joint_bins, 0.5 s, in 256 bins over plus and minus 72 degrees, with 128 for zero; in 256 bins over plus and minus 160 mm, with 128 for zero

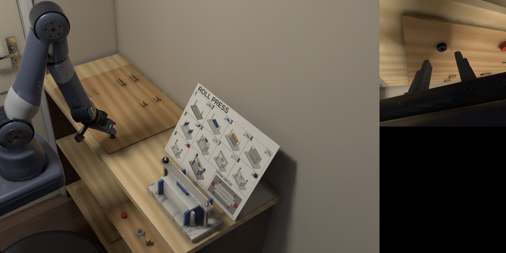R joints 12 32 133 119 26 23, 392 16 68, 50 28 -82, -49 87 0, 44. Torso joints 563. Base. Camera -165 -1126 1122, 50 59 -63, 78 -62 4

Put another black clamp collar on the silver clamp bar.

122 143 121 150 132 110 102 128 128 128 128
